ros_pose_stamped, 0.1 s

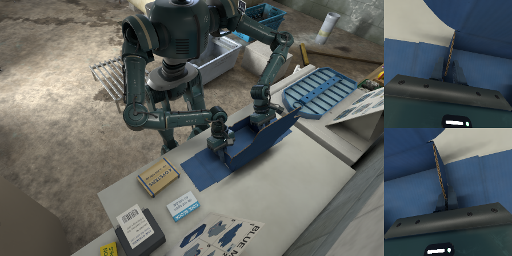R 517 -120 23, 40 -3 -91, -7 -100 0, 3. L 545 115 40, 53 -4 -85, -9 -100 -1, 22. Base. Camera 803 -549 802, -49 41 -77, 60 80 4
right_pose: {position: {x: 0.5166, y: -0.1199, z: 0.0228}, orientation: {x: 0.978, y: -0.032, z: 0.207, w: 0.008}}
right_gripper: {position: 0.0027}
left_pose: {position: {x: 0.5446, y: 0.1152, z: 0.0396}, orientation: {x: 0.961, y: -0.044, z: 0.274, w: 0.008}}
left_gripper: {position: 0.0222}
base: {forward: 0.0000, left: 0.0000, turn_left: 0.000}

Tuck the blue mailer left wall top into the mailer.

right_pose: {position: {x: 0.5167, y: -0.1210, z: 0.0147}, orientation: {x: 0.976, y: -0.030, z: 0.216, w: 0.012}}
right_gripper: {position: 0.0000}
left_pose: {position: {x: 0.5428, y: 0.1155, z: 0.0438}, orientation: {x: 0.961, y: -0.044, z: 0.273, w: 0.007}}
